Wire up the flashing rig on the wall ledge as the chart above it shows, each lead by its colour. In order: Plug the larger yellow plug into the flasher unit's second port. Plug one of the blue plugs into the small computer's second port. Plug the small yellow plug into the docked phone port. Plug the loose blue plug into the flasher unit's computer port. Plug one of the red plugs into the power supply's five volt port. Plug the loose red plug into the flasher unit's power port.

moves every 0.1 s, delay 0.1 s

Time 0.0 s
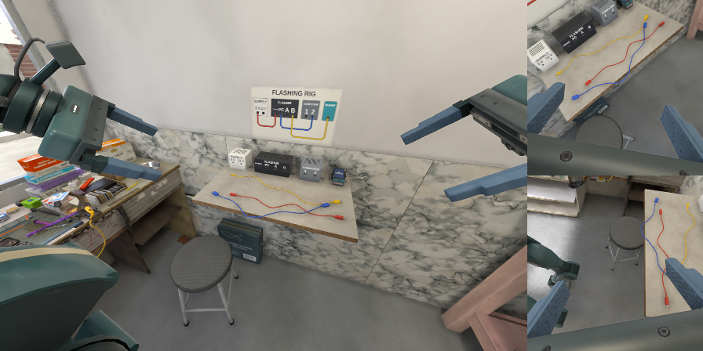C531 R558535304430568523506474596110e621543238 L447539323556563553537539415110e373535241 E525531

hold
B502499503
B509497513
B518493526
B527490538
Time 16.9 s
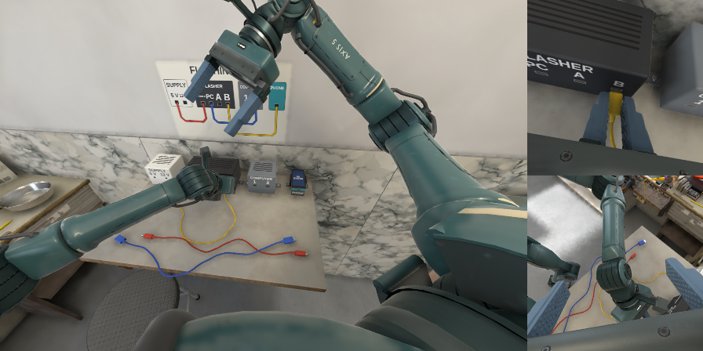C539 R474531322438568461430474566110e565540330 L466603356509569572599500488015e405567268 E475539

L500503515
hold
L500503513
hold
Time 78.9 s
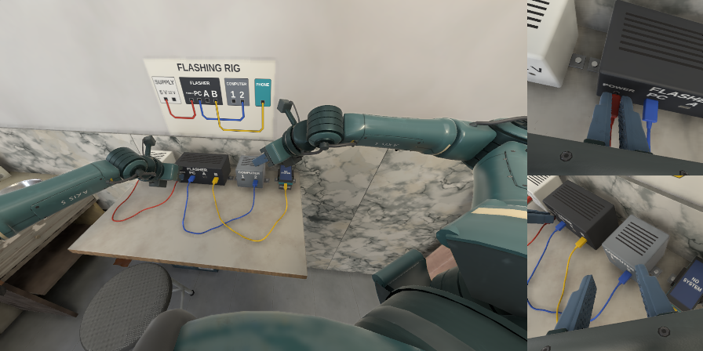C539 R498574351448568552571500571046e600541311 L424602366508573568599500489010e390554260 E475539

L502505504502500500500
L502505505502500500500
L502505507
L502505509
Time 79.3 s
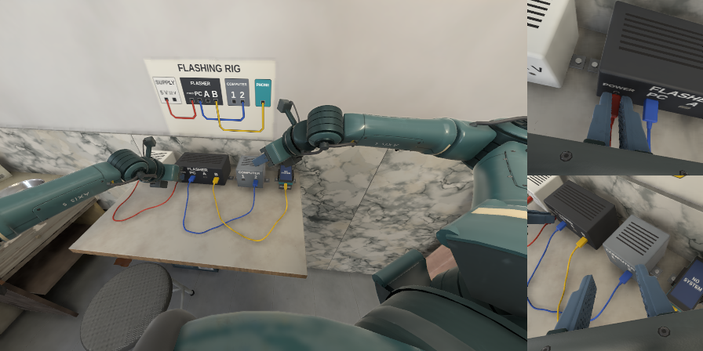C539 R498574351448568552571500571046e600541311 L424602366507572569599500490010e390555260 E475539

L502506510
L502506512
L502506514
L502506515
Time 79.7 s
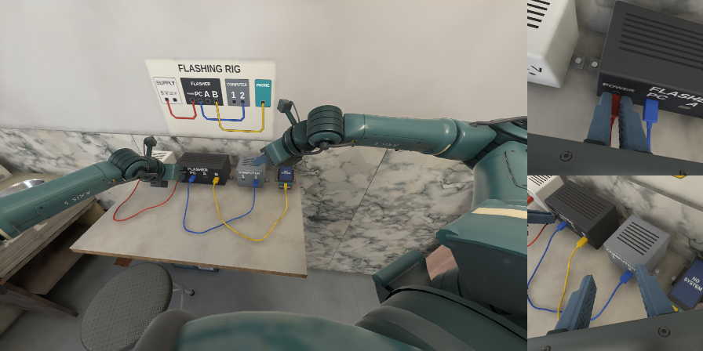C539 R498573351448567552571499571046e600541312 L424602367507573568599500489010e391555261 E475539

L502506517
hold
hold
hold
L501505504
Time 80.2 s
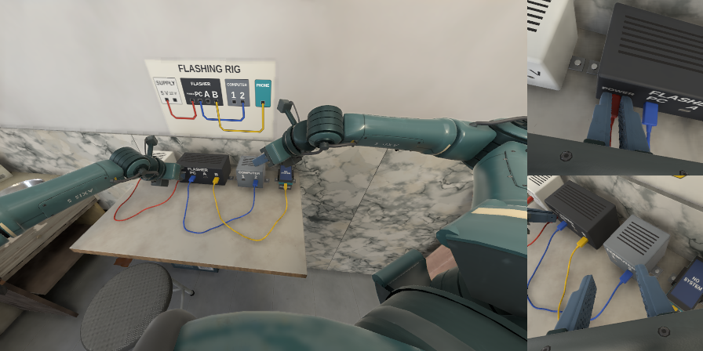C539 R498573351448567552571499571046e600541312 L424602368507573568599500489010e392555262 E475539

L500504496
L500504495
hold
hold
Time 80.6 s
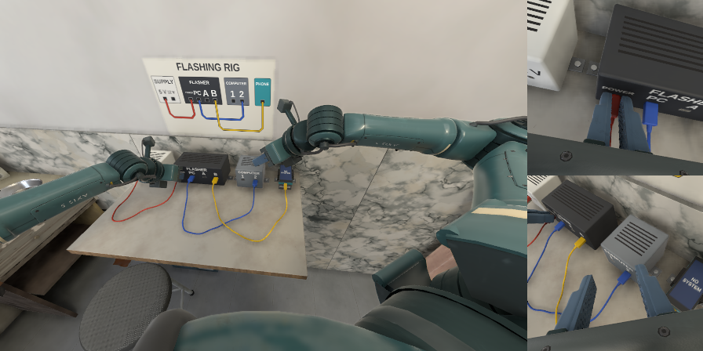C539 R498574351448568552571500571046e600541310 L424602366507570571599500489010e390555259 E475539

hold
L500500500500500500500
hold
hold
hold
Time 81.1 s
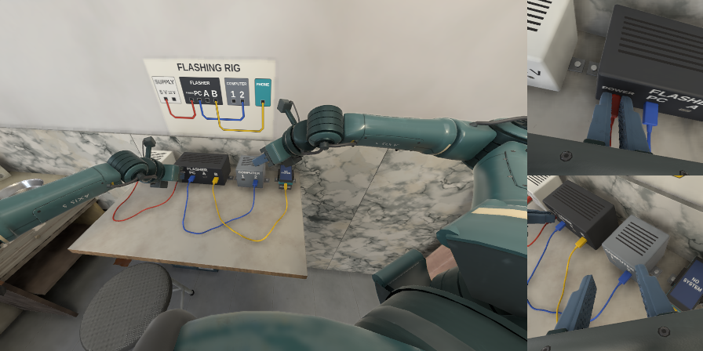C539 R498574351448568552571500571046e600541311 L424602367507570571599500489010e390555259 E475539

L500500500
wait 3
L500500500500500500516
hold
hold
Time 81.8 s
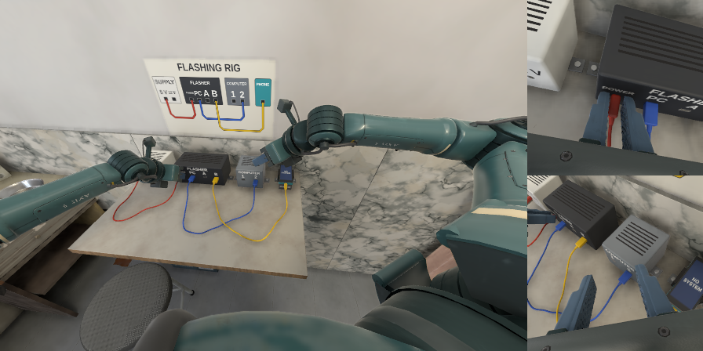C539 R498574351448568552571500571046e600541311 L424602367507570571599500489024e390555259 E475539

hold
hold
L499498495499500500500
L498494489498500500500
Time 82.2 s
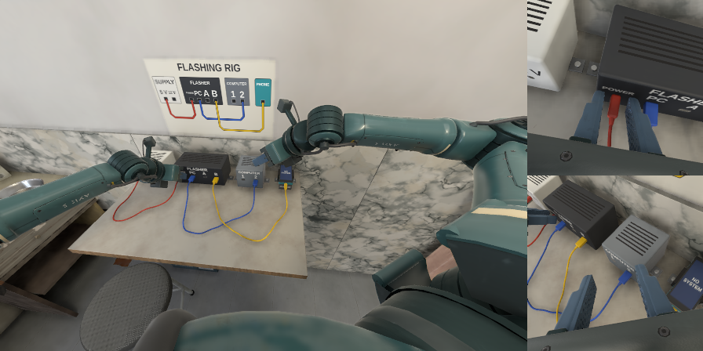C539 R498574351448568552571500571046e600541311 L424602366507571570599500489026e390555259 E475539

L495485480
L492476472500499500520
L487471463501498500500
L485473456500497500500
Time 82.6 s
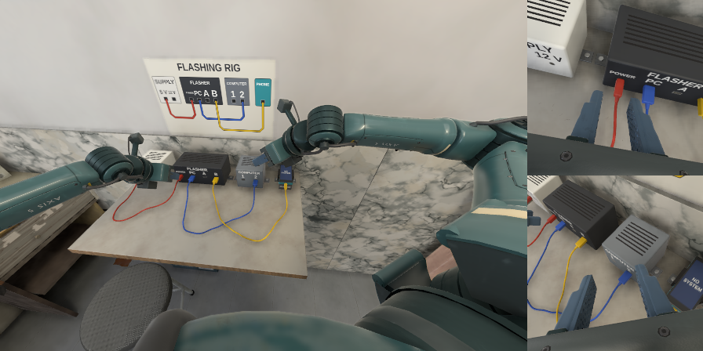C539 R498574351448568552571500571046e600541311 L420593354506571570600500491038e381551250 E475539

L482474452500496500500
L480477450500495500500
L479479450501495500500
L479481450501495500500e482489451
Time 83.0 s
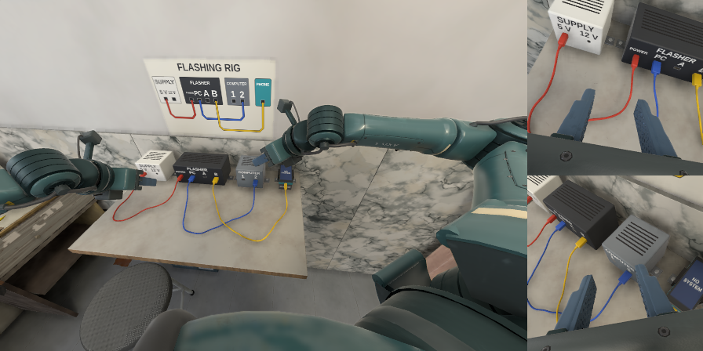C539 R498574351448568552571500571046e600541311 L412583333501570571600500498046e371546231 E475539

L479483449500495500500
L479485450500495499500
L481488456501495500500
L484491463501496500500
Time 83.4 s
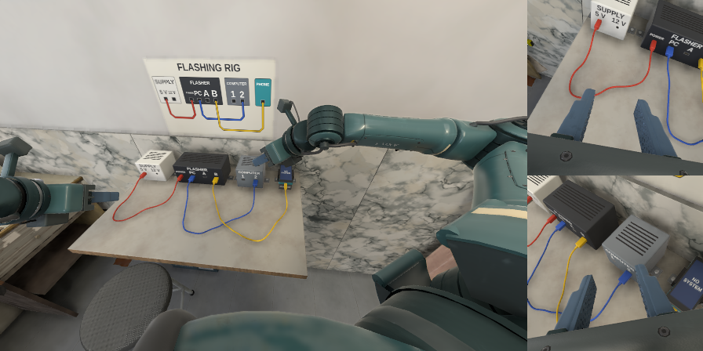C539 R498574351448568552571500571046e600541311 L404576313496569572600500505046e366544209 E475539

L488493473500497500500
L492496483500498500500
L496498492500498500500
hold
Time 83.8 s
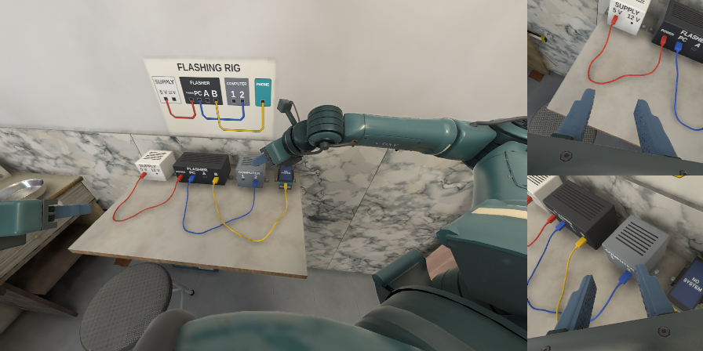C539 R498574351448568552571500571046e600541311 L400574304493568573600500509046e366543199 E475539

L500500500
hold
hold
hold
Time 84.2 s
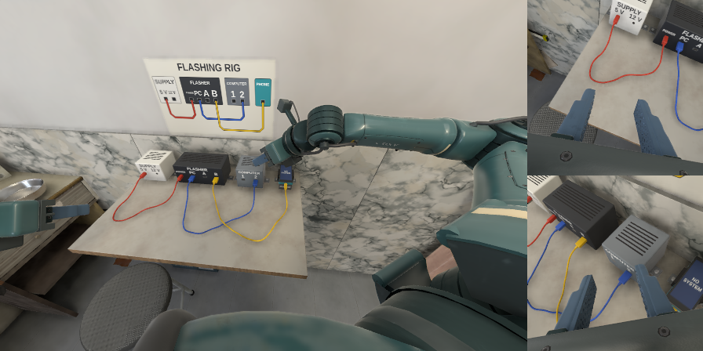C539 R498574351448568552571500571046e600541311 L400574304493569572600500509046e366543199 E475539

hold
hold
hold
hold
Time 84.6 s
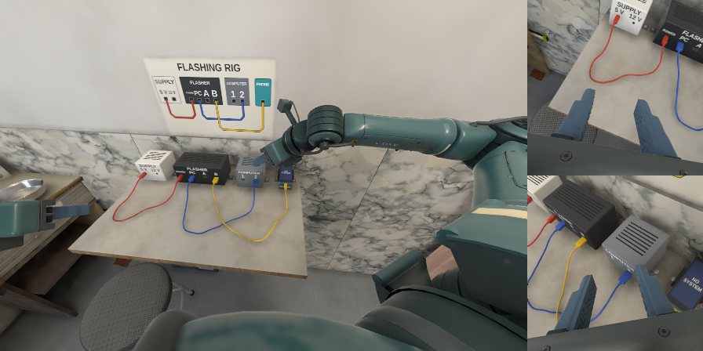C539 R498574351448568552571500571046e600541311 L400574304493569572600500509046e366543199 E475539

done
